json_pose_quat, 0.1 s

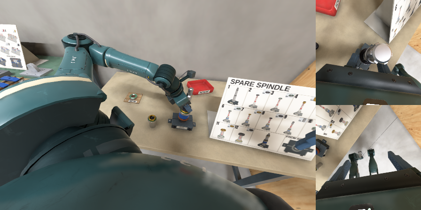R 387 -154 275, 0 0 -100, 0 -100 0, 110. L 421 211 145, 49 -27 -83, -49 -87 -1, 47. Base. Head 46 46. Camera 85 58 504, 48 50 -72, 72 -69 0
{"right": {"position": [0.387, -0.154, 0.275], "rotation": [0.001, -1.000, 0.000, -0.001], "gripper": 0.110}, "left": {"position": [0.421, 0.211, 0.145], "rotation": [0.071, 0.925, -0.245, 0.283], "gripper": 0.047}, "base": [0.000, 0.000, 0.000], "head": [0.804, 0.803]}

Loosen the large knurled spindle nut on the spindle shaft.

{"right": {"position": [0.387, -0.155, 0.274]}, "left": {"position": [0.422, 0.212, 0.145], "rotation": [0.019, 0.953, -0.071, 0.292], "gripper": 0.037}}
